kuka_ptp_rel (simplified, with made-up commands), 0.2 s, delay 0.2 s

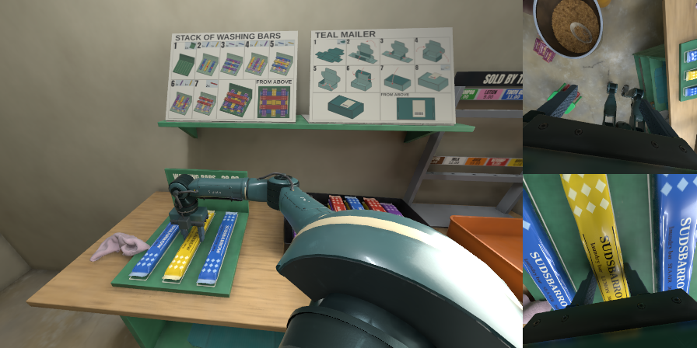R joints 71 46 -74 77 -104 88 89, 541 -313 34, 1 0 -100, -87 -50 -1, 47. L joints 144 42 -119 94 -52 98 -136, 423 228 361, 0 0 -100, 0 -100 0, 110. Torso joints 348. Base. Head -55 26. Camera 82 -75 507, 52 -74 -44, -82 -57 0

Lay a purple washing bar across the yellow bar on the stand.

R: PTP_REL {A1 0.35, A2 0.00, A3 0.11, A4 0.11, A5 0.14, A6 0.44, A7 0.07}
R: GRIP(58.6)
